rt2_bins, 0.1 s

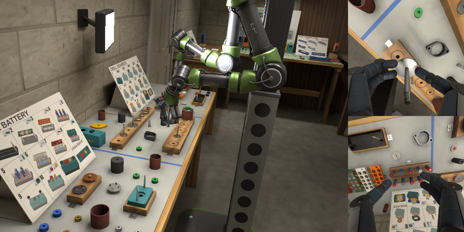R 363 -420 209, 1 0 -100, 5 100 0, 60, tips 0 -39 145, 12 38 147, -12 38 147. L 271 159 127, 1 0 -100, 73 -68 1, 32, tips 0 25 128, 12 -24 131, -12 -24 131. Base. Camera -20 1389 648, 20 -91 -36, -97 -24 8

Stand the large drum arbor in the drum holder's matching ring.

0 128 128 128 128 128 128 133 128 128 128 128 128 128 128 128 128 124 129 116 128 128 128 221 128 128 128 128 128 128 128 128 128 128 128 128
